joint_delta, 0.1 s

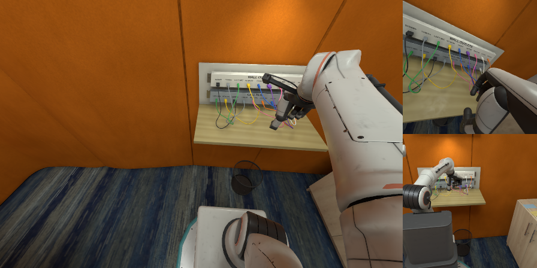R joints 18 -30 122 -21 60 0, 450 -116 1040, 5 7 -100, 86 -52 1, 23, tips 23 36 155, 24 97 156, 9 62 105, -14 57 94, -31 56 85. Torso joints 353. Base. Camera 19 161 1418, 67 4 -74, 7 -100 0

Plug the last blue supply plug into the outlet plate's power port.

done
